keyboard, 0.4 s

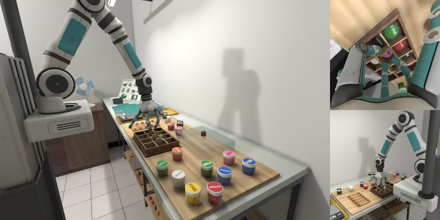R -92 312 855, 10 99 -4, 44 -8 -90, 39, tips 0 -28 146, 113 -36 129, 16 22 146, -16 22 146, -112 -37 129. Base. Camera 1264, -1 25 97, 100 4 0

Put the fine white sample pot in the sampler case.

> d23 r11 w61 j1 z20 thumb 0 -6 0 middle 3 5 0 ring -4 5 0
